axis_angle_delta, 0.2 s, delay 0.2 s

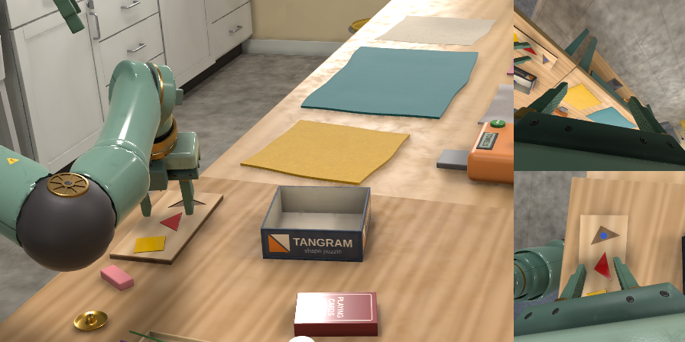R 443 -120 34, 9 36 -93, 96 -27 -1, 50. L 357 170 254, 34 0 -94, 0 100 0, 110. Camera 359 -1218 558, 18 90 -40, 97 -23 -8

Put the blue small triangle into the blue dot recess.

right position: 0.0 0.0 1.3; gripper: 5.0
left position: 0.0 0.0 0.0
